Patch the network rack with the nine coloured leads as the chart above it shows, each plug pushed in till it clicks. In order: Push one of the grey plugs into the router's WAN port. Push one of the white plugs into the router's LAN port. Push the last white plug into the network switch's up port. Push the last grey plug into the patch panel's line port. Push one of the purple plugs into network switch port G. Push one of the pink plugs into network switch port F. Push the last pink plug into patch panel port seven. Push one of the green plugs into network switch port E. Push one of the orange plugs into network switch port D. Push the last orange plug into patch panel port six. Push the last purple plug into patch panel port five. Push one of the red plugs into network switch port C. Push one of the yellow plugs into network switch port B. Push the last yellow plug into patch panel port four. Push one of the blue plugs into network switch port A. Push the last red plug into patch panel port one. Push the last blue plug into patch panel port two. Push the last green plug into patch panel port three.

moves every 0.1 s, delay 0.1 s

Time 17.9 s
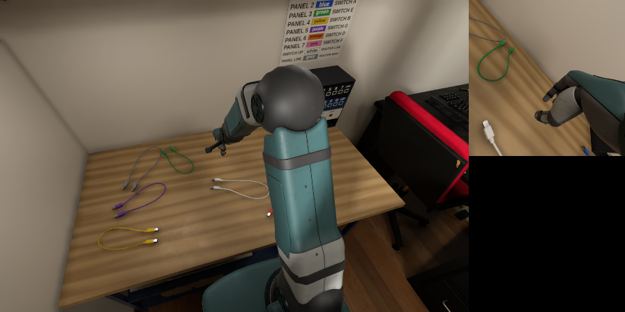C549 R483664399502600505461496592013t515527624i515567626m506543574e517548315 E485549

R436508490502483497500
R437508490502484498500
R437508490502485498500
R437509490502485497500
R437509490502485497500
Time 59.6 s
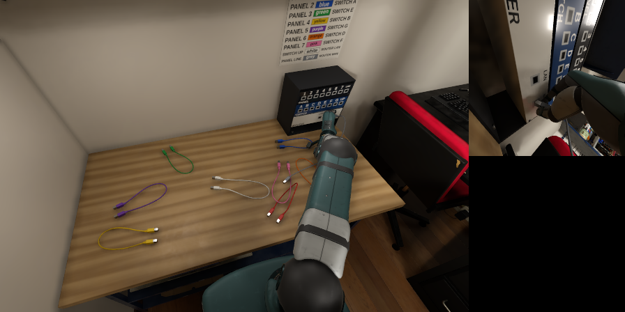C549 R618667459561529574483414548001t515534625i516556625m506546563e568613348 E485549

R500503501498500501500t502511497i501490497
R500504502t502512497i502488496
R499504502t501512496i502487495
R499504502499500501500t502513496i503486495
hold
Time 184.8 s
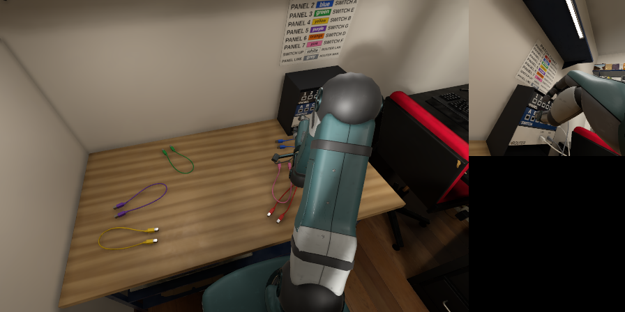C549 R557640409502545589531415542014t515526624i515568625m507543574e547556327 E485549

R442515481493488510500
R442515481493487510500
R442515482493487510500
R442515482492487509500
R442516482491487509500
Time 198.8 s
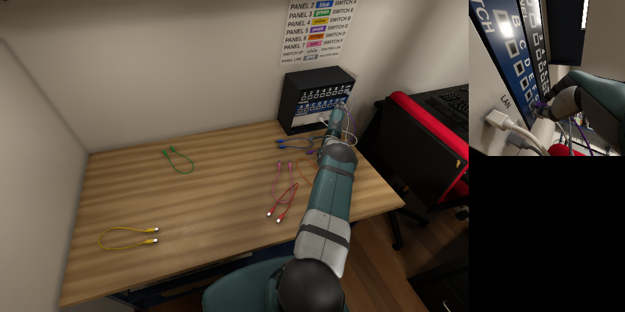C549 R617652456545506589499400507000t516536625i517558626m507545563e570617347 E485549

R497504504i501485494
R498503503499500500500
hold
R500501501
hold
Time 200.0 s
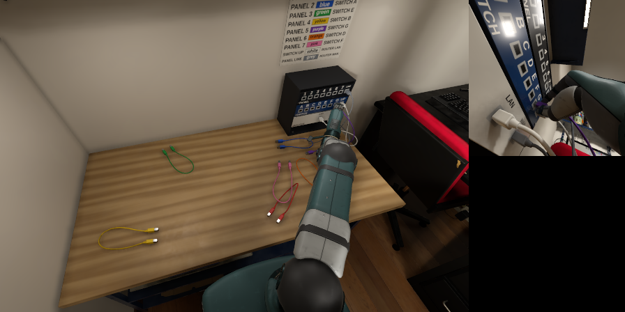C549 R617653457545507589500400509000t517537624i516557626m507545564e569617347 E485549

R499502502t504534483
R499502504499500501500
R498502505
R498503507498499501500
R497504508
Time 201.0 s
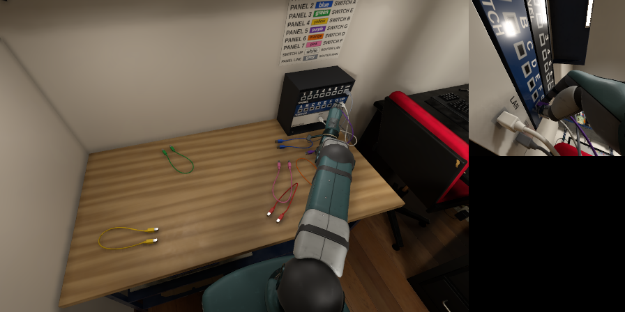C549 R616653459544509589500400510000t515538624i516558626m507545563e569619348 E485549

R497503504
R499501500500500500500
R500501500
hold
R499501501
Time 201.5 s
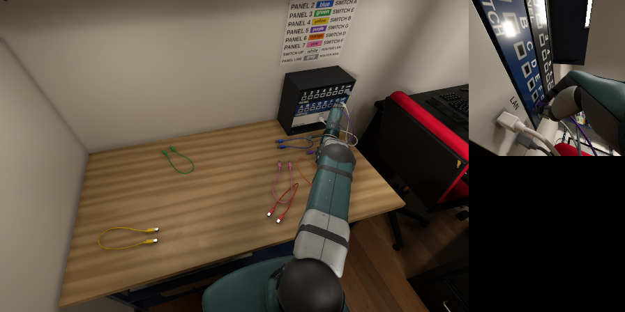C549 R616653458544508589500400509000t515538624i516558626m507545563e569618347 E485549

R499501501
R500500500500500500500
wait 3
Rt503529486i506470485
Rt501513496i502487496
Rt500499500i500501500
Rt500497500i500503500
Rt500496500i499504500
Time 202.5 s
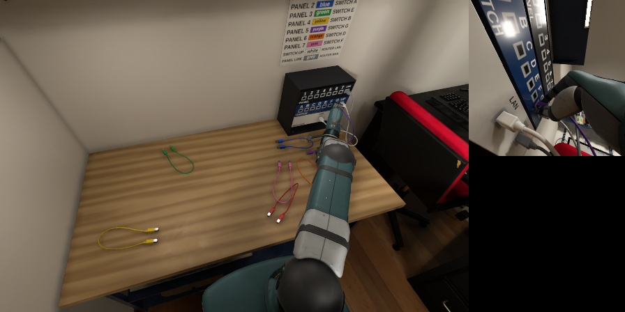C549 R616653458544508589500400509001t515536625i516559626m507545563e569618347 E485549

Rt500488499i499511499m500499504
Rt500490500
Rt500493500i500505499m499499508
Rt500498500
Rm499500506
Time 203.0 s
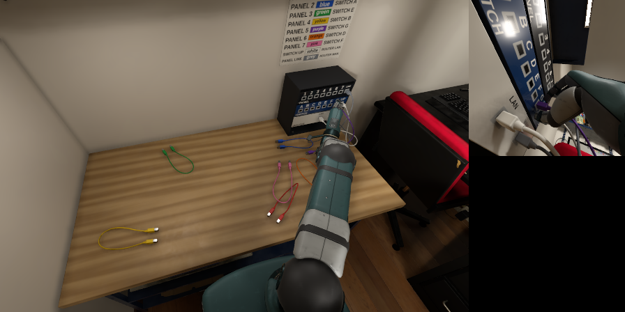C549 R616653458544508589500400509016t515525624i515570625m506543569e569618347 E485549

R498500500m500500502
R494499492499500500500m500500502
R490497480498500500500m500500502
R484490466495500502500
R478485456491500504500
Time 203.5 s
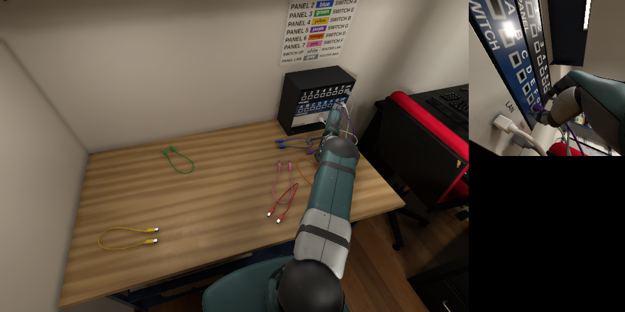C549 R613653452544511589501401512016t515525624i515569625m506543573e569612347 E485549

R474481451488499507500
R472482450486498510500
R471492450486496517500
R471505451487495524500
R474516456489496530500
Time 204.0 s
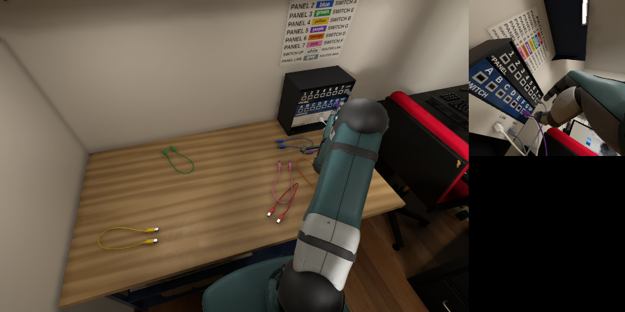C549 R598647425534540585521408534016t515525624i515569625m506543574e564575337 E485549

R476523461491497534500
R477528465492499536500
R478531467493501536500
R479532468493503535500
R478533468493505535500
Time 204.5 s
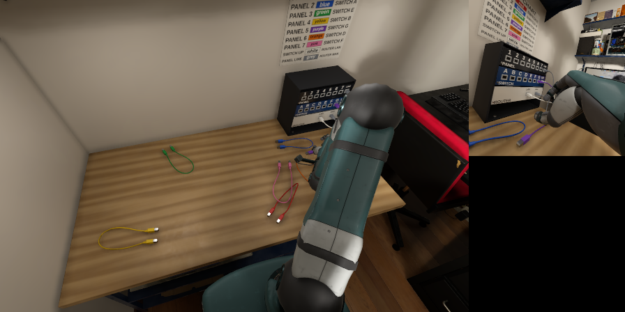C549 R584662405497562578569444547016t515525624i515569625m506543574e559562329 E485549

R479532470493507532500
R481530473493507529500
R484526478494507523500
R488520483495506517500
R494511490496503509500
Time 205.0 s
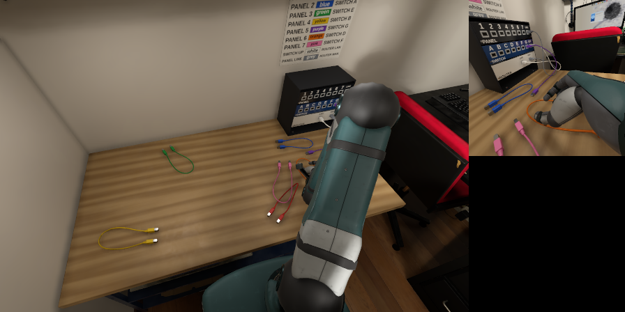C549 R573678390473563573592493539016t515525624i515569625m506543574e558562329 E485549

R498504496498501503500
hold
hold
R496501505500499500500i500501500
R492503509500497500500t500503500i500497500m500501499
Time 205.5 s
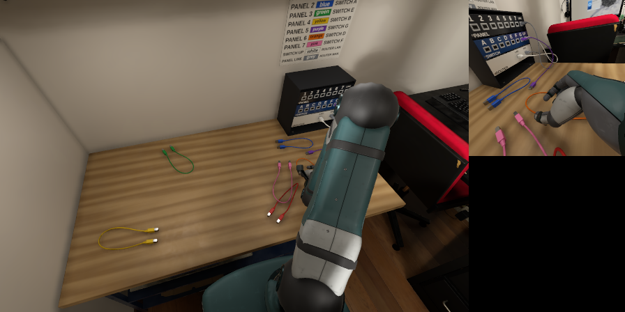C549 R571680388471563572593499538016t515525624i515569625m506543574e558562329 E485549

R488504513500496500500t500499500i500501500m500501500
R486505516500496500500t500503500i500497500
R485506516500496500500t500498500i500501500m500500501
R485507515500496500500
R488510512500497500500i500501500
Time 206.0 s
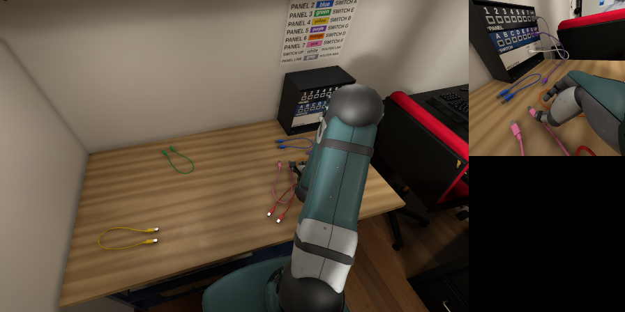C549 R564683396466563570590500544015t515526624i515569625m506544574e554565333 E485549

R491512509500498500500
R495510505500499500500
R498508502500499500500
hold
hold
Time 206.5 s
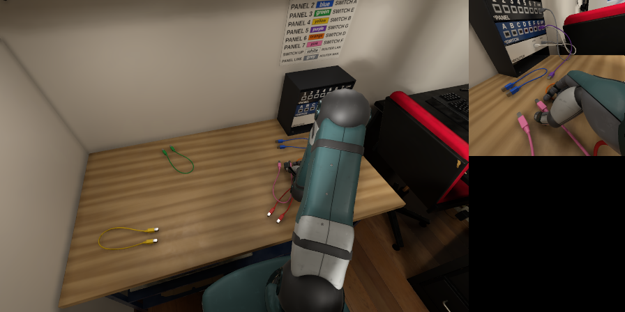C549 R561688399463563569588500547017t515524624i515569625m506544574e553570337 E485549

R500500500
hold
Rt500504500i500496500
hold
Rt500504500i500496500
Rt500504500i500496500
Ri500496500
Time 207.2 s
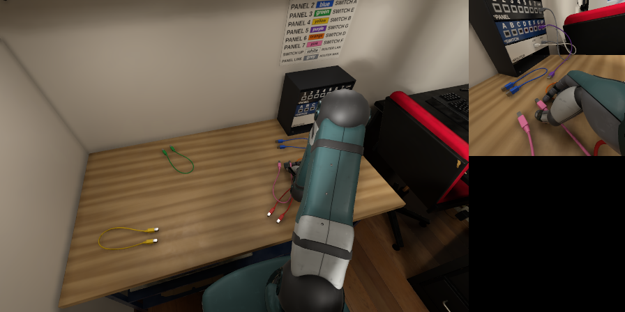C549 R561688399463563569588500547011t515528624i516565625m506544574e553570338 E485549

Rt500503500i500496500
Rt500503500i500496500
Rt500503500i500495500
Rt499504500i500495500
Rt500501499i500498499
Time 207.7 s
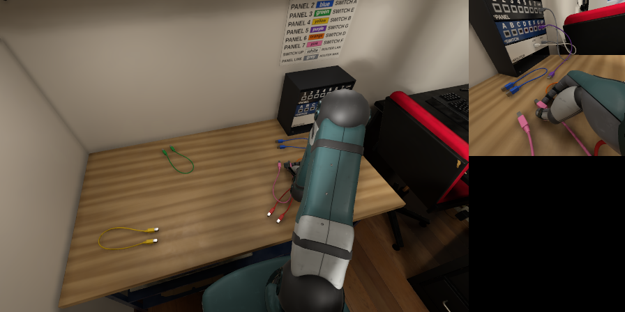C549 R561688399463563569588500547005t515532624i516560626m506544574e553570338 E485549

Rt500503499i500497499m500500498
Rt501505499i501496499m500500497
Rt500505499m500500497
Rm500500497
Ri500496499m500500497
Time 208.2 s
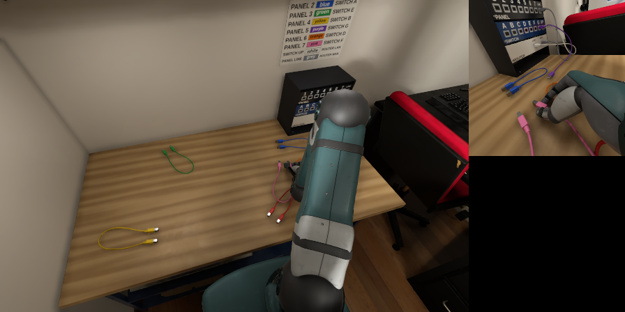C549 R561688399463563569588500547002t515534624i516559626m506544571e553570338 E485549

hold
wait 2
Rt501505499i501495498
R500498500t501509498i501491497m500500498
R500486500t502512496i502488495m500500497
R500471501t502512496m500500497
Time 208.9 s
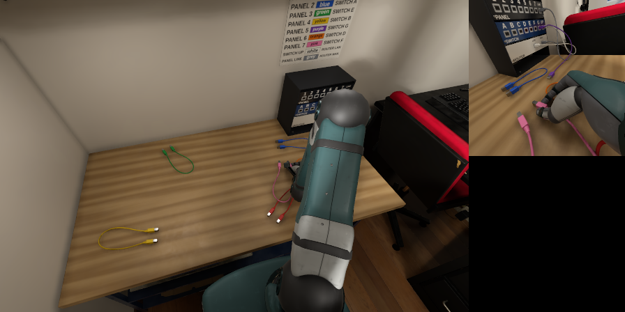C549 R561688399463563569588500547002t515534624i516558625m506544569e553570337 E485549

R500454502t502512496i502488496m500500497
R499441503m500500497
R499435504
R499434505
R499434505500499500500
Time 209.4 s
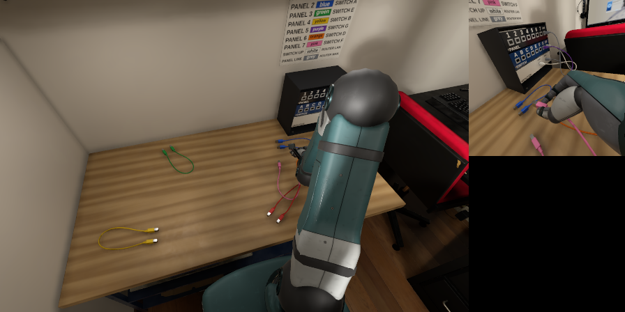C549 R561662400463563569588500547001t515535624i516557625m507544564e547549319 E485549

R498435505499498499500
R495435502497496495500m500501499
R490436498495492490500
R484441493492486484500
R479449489489481479500
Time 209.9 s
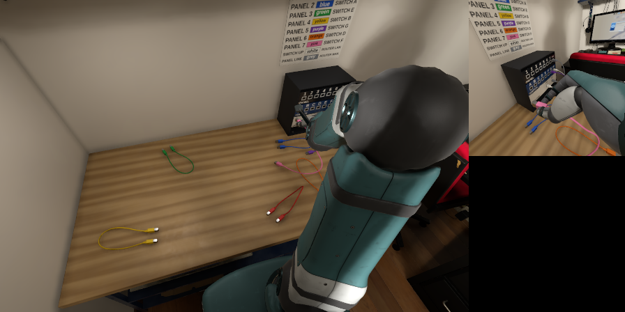C549 R559626401464568563584495554001t515535624i516558625m507545563e538535288 E485549

R475461486487478477500
R474471484487477477500
R474478484489476477500
R476483485491475476500
R481490488494475475500
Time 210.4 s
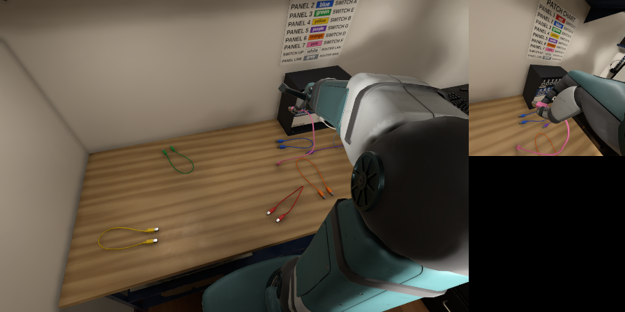C549 R547607392479592534550480584001t515535624i516558625m507545563e533533268 E485549

R490499492500477475500
R507516501510485477500
R523531510519493479500
R534540517525501484500
R540544520527506490500
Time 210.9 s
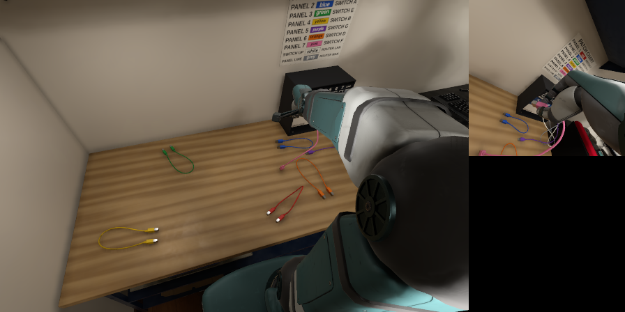C549 R549610391511591541508458591001t515535624i516558625m507545563e533533266 E485549

R544545522528508492500
R546545523527508493500
R547544524526508493500
R548541524525508493500
R551537525522508493500
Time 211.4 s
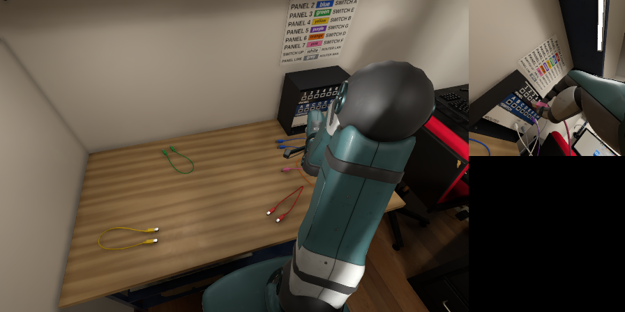C549 R572632404532558575507419559001t515535624i516558625m507545563e546544311 E485549

R553531527518508493500
R554520530512507496500
R553511534506506498500
R546510542506504497500
R536514549509502496500
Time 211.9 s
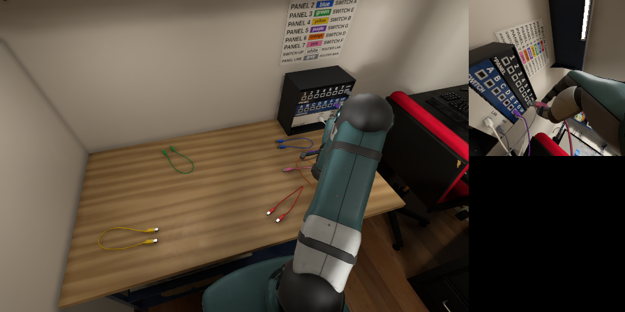C549 R600644421547532582504406534001t515535624i516558625m507545563e563572335 E485549

R522518551510499496500
R510518547509498497500
R501515537507497498500
R497511527505498498500
R498506515
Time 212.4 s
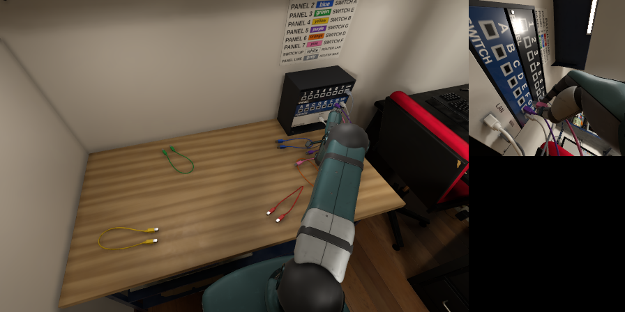C549 R611652447548515587497402519001t515535624i516558625m507545563e568600345 E485549

hold
R499500500
hold
hold
R499500500
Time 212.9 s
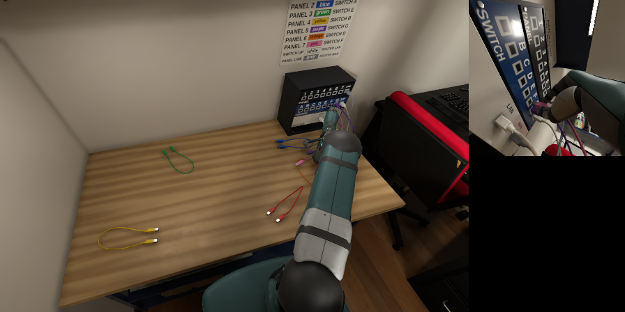C549 R610653450547513587496402517001t515535624i516558625m507545563e567605347 E485549

R499500502501499501500
R500501504503499501500
R501501505504499501500
R500500505504499501500
R500500504503499500500
R500499503
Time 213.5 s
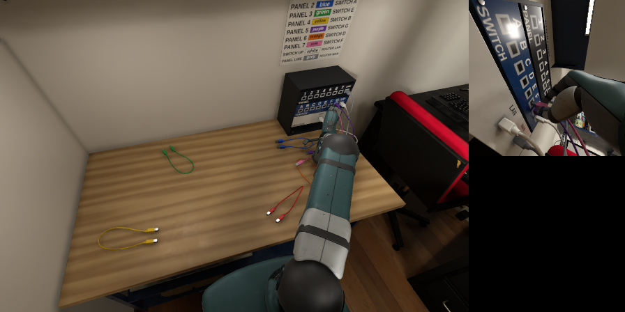C549 R610653452545509589497401512001t515535624i516558625m507545563e567609347 E485549

R500499503
R501498504t503511497i502487495
R501499504
R501498503
R502498503
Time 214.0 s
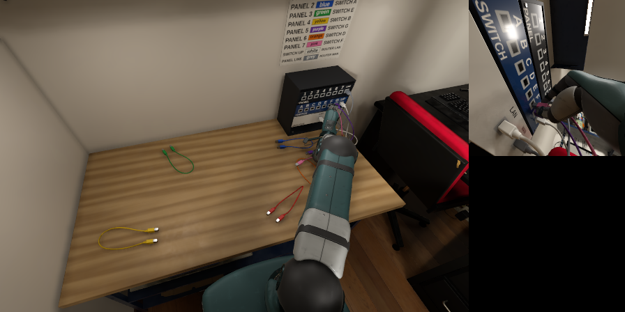C549 R611652454545508589497401511001t517535624i516556625m507545563e567611348 E485549

Ri502490496
R500501503
R498503503
R498503503
R498502503
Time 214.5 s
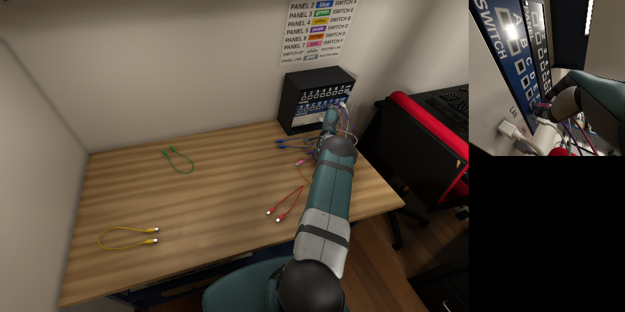C549 R611652455545508589497401511001t516534624i517556624m507545563e567612348 E485549

R497503503499499501500
R497503504
R498503504499500500500
R499502503499500500500t500512496
R499502503
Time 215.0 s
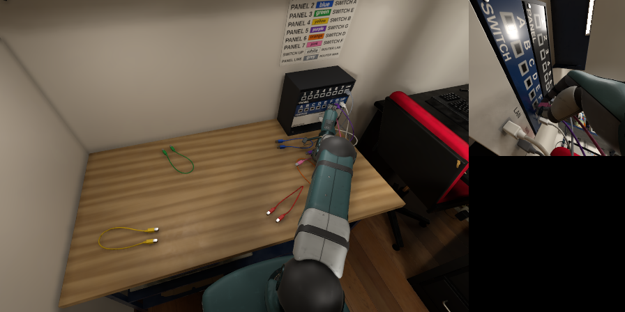C549 R610653455544509589497401511001t516535624i516557625m507545563e567612348 E485549

hold
hold
R500502501
R500502499
R501502496
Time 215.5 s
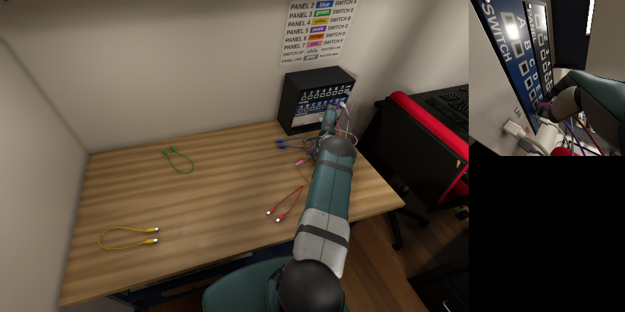C549 R610653455544509589497401511001t515535624i516557625m507545563e567612348 E485549

R502501493500501500500
R502498492
R502498493
R501499495
R501499496501501499500
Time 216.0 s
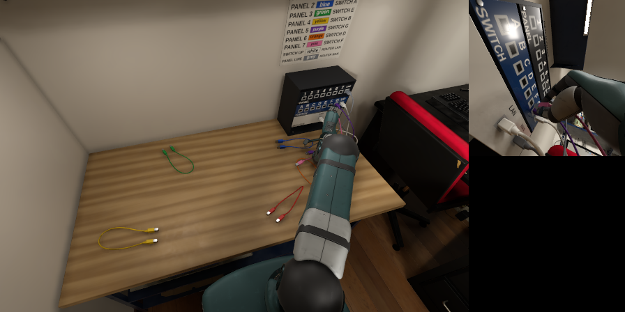C549 R611653452545509589497401511001t515535624i516557625m507545563e568609347 E485549

hold
R500500499500500500500
hold
hold
hold
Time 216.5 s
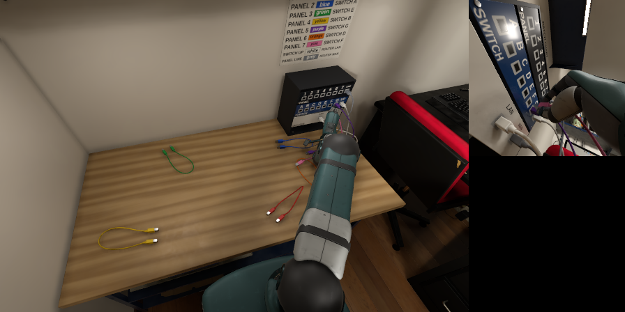C549 R611653450545508589497401511001t515535624i516557625m507545563e568609347 E485549

hold
R500499501
R499499503501499502500
R497499504501498503500
R496500505501498503500
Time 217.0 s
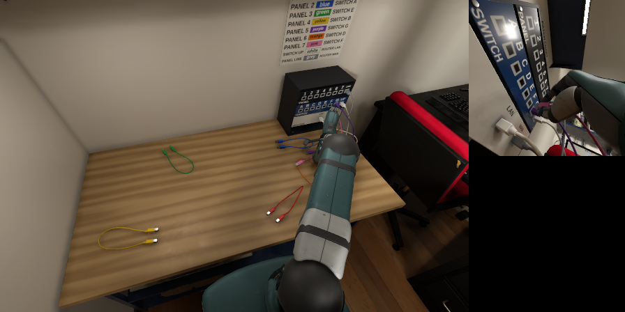C549 R610653451544508589498401510001t515535624i516557625m507545563e568609347 E485549

R496500505501498502500
R497500504501498502500
R498499504501498502500
R499499505
R499499504
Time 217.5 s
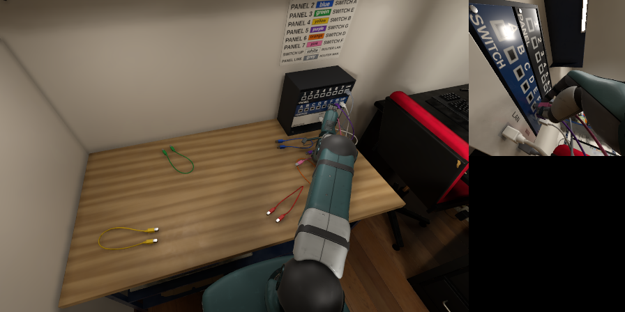C549 R609653454540509591502400508001t515535624i516557625m507545563e567610348 E485549

R500498503
R502498502501500500500
R503498502
R502498503
R503497503
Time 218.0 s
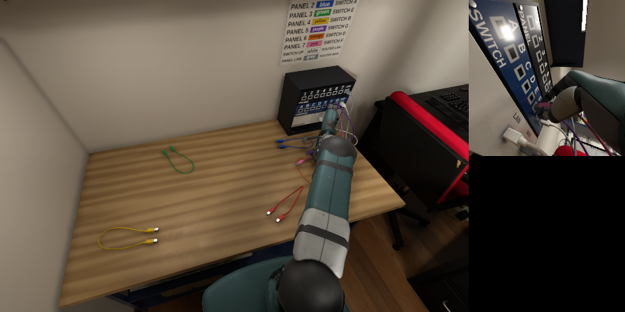C549 R609652455540508591502400508001t514535624i517557625m507545563e567612348 E485549

R503499503
R502501503
R501503503499500500500t504512497
R501504503
R501504504499500500500
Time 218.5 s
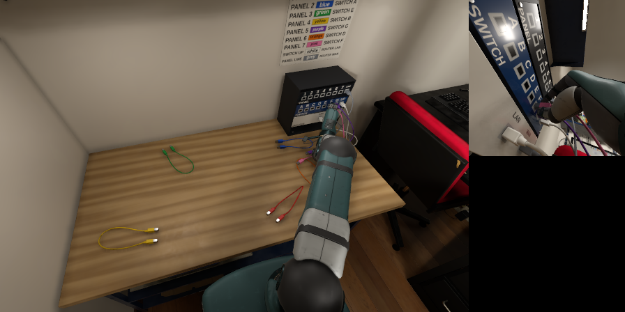C549 R610652456540509591502400508001t514535624i517556624m507545563e567612348 E485549

R500504505498500501500
hold
hold
hold
hold
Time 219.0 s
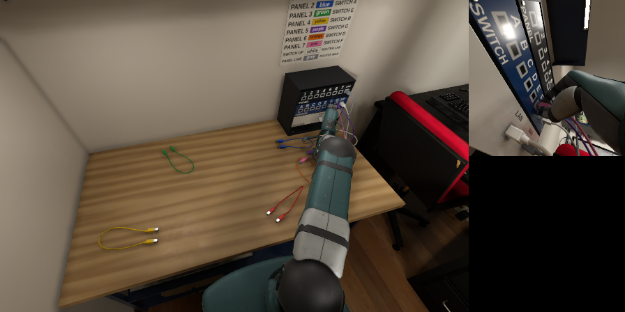C549 R610653457540510591503401510001t516535624i517557625m507545563e567612348 E485549

hold
hold
R500502502500500500500t502516494i502486495
Rt503526488i504476489m500500501
Rt505532484i506470484
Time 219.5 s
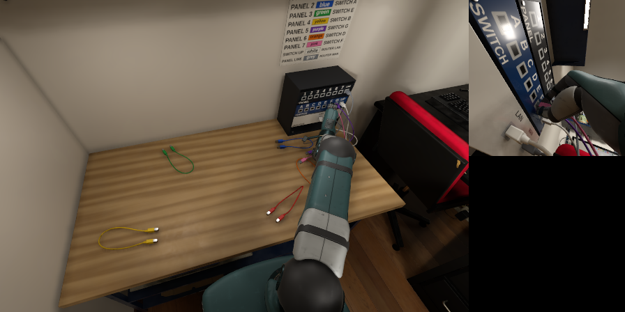C549 R610653457540510591503400509001t516535624i516557625m507545563e567613348 E485549

hold
R500502502t504531485
R499502503499500500500m500500499
R500503505
R500504507498500501500
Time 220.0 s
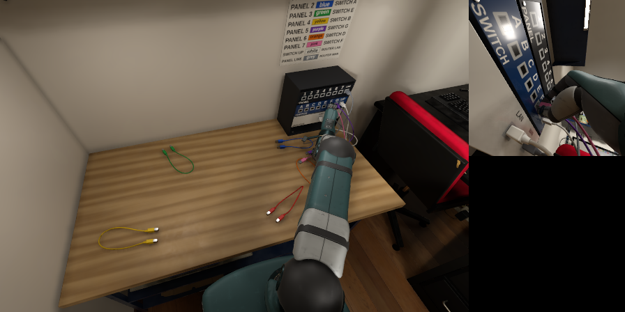C549 R610653457540510591502400510000t515536624i516557625m507545563e567613348 E485549

R498505508498499501500
R497505509
R497505510
R496505511
R495505512498499500500
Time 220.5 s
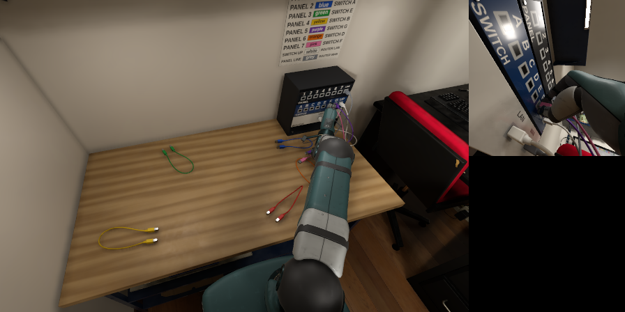C549 R609653458540510591503401510000t514537623i516557625m507545563e567614349 E485549

hold
R496504508499499500500
R498502505500500500500
R498502505
R498502505
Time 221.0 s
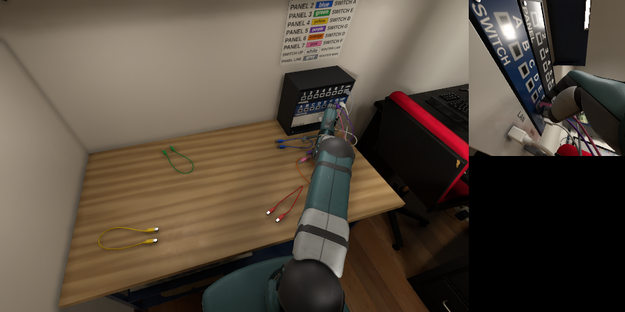C549 R609653457540510591503400509000t514537623i516557625m507545563e567613348 E485549

hold
R499502505
Rt504524490i505476489
R499501503t501508497i501491497
R499500501t500499500i500501500
Rt500497500i500503500
R499500500500500500500t500496500i499505500
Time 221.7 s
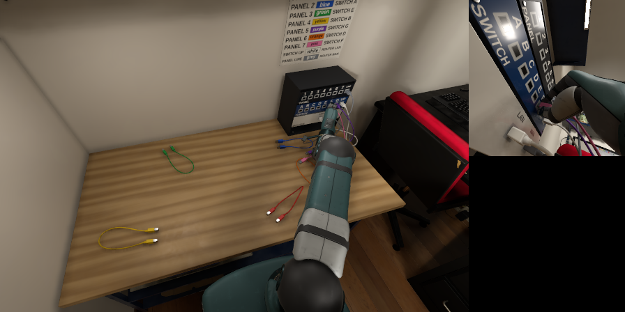C549 R609653457540510591503401510001t514535624i516557625m507545563e567612348 E485549

R501500496t501491500i499511500m500499505
R503501491501500501500t501491500i499512500m500499504
R503500492t501495500i500506500m500499508
Ri500500501m500500504
Rm500500506
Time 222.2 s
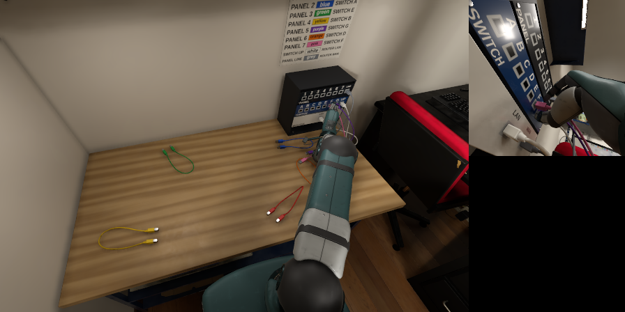C549 R610653454540510591504400509017t515525624i515570625m507544568e567611348 E485549

Rm500500502
Rm499500502
Rm499500502
Rt500503501i500494500
hold
Rt500504500i500494499m500500501
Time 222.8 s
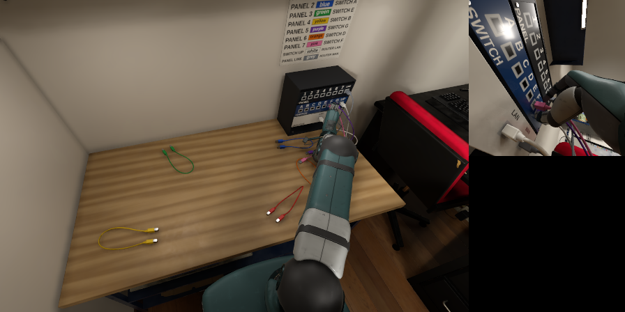C549 R610653454540510591504400509013t515526624i515565626m506543574e568611347 E485549

R499500500t500505500i501493500
Rt500505500
Rt500504500i501495500
Rt500505500i501494500
Rt500501500i500498500
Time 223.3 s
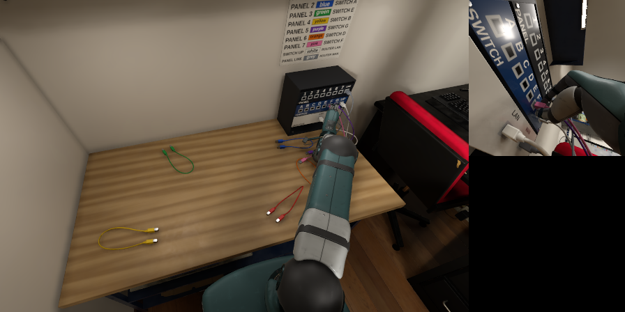C549 R610653454540510591504400509003t515532625i516557626m506543574e567611347 E485549

Rt501506498i501493497m500500499
Rt501512496i502487494m500500497
Rt502517494i503484493
Rm500500497
Ri502484494m500500497
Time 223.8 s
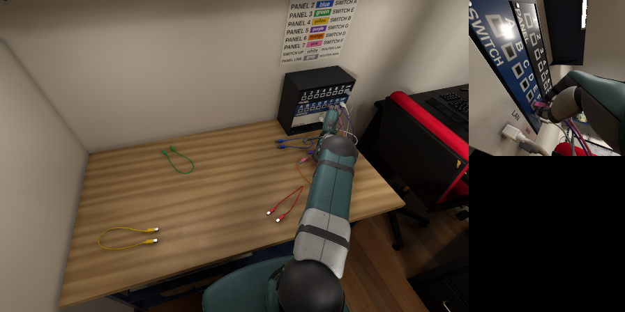C549 R610653454540510591504400509001t516534624i517556626m506543572e567611347 E485549

Rt501515495m500500497
Rm500500497
hold
R501500500m500500497
R501501500t503523491i505476489
R501503501499500500500t504532485i507468482m500500497
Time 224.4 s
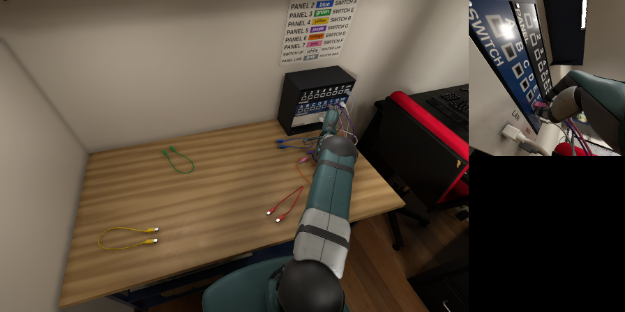C549 R610653454540510591504400509001t515534624i516556626m506544567e568611347 E485549

Ri507467481m500500497
R500503501t504532485m500501498
Rm500501498
R500503502
R499504504498500501500
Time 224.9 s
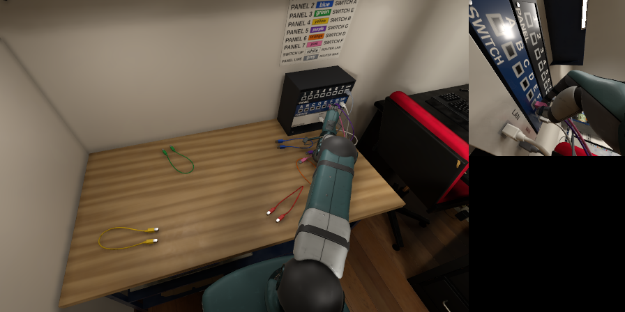C549 R610653455540510591504400509000t516535624i516556626m506545563e568611348 E485549

R499505505
R498505507
R497506509498499501500
R496506509
R496506510
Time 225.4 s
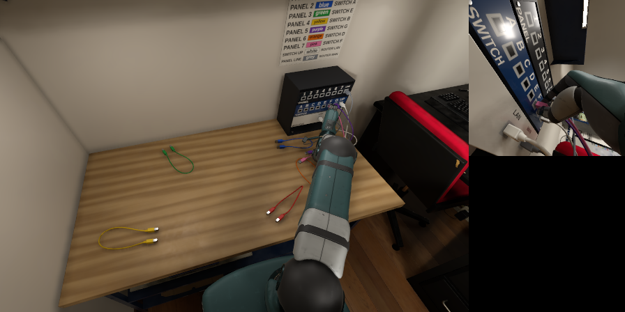C549 R610653456539511591505401510000t514536624i516556626m506545563e567612349 E485549

R496506511
R496506510498499500500
R496505506499500500500
R499504502
R500503501500500500500
